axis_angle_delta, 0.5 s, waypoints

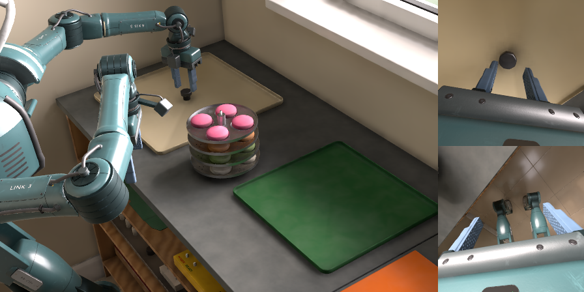R 353 0 994, 0 0 -100, 0 -100 0, 110. L 407 628 816, 2 0 -100, 83 -55 1, 46. Base. Camera 619 -1212 1824, -6 83 -55, 100 1 -9

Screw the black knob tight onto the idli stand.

right position: 0.0 0.0 0.0; rotation: 0.60 0.79 0.07 0.1
left position: -0.2 0.9 -0.5; rotation: -0.56 0.58 0.59 1.2
base: 0.0 0.0 0.0
